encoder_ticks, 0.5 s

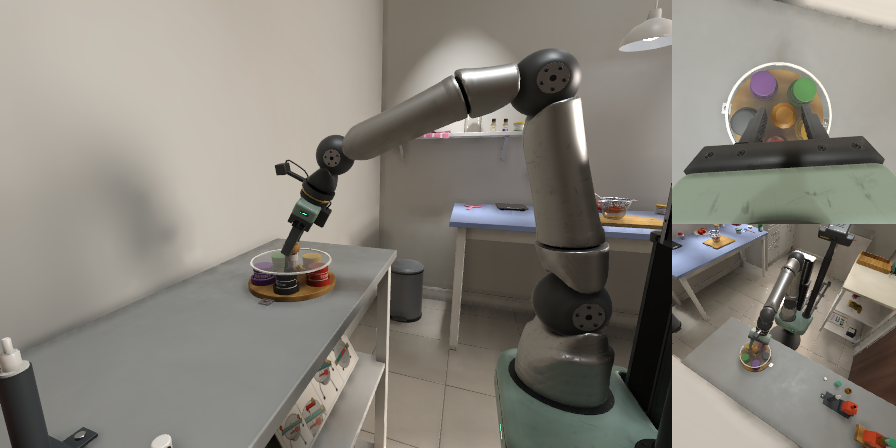R joints -15 7 -9 106 -8 37 -2, 580 44 94, 50 -4 -86, 20 -97 17, 50. Torso joints 293. Base. Camera 228 657 288, 36 -91 -21, -93 -37 -1
1876,2132,1949,3257,1957,2468,2022,50,293,0,0,2048

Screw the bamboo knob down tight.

1984,2211,2050,3114,2012,2698,1265,50,293,0,0,2048
